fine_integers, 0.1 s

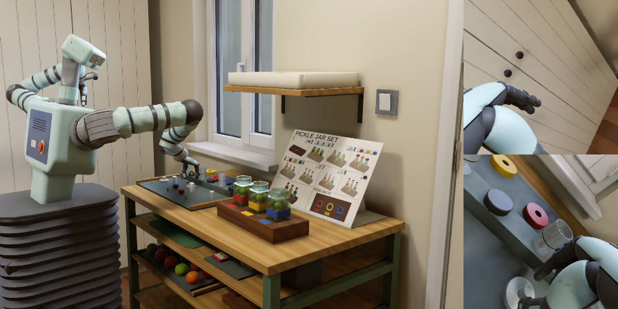R 546 -48 42, 0 0 -100, 99 -14 0, 14, tips 13 21 104, 13 58 105, 5 37 62. L 305 469 346, 0 -1 -100, -41 -91 1, 81, tips 13 10 103, 18 -89 104, 3 -90 105. Base. Camera -529 -1642 525, 62 76 -19, 78 -63 -1
54565,-4849,4201,23718,20515,-11,1439,1292,2053,10427,1295,5814,10512,535,3689,6227,30531,46857,34556,30636,-6614,20,8060,1275,1033,10332,1780,-8903,10426,345,-8952,10525,0,0,0

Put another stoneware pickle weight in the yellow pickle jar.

54585,-4878,3443,23698,20530,14,1006,1292,2453,10427,1295,5514,10512,529,3687,6235,30530,46878,34548,30639,-6614,21,8060,1274,1032,10332,1780,-8902,10426,344,-8952,10525,-1,-3,0
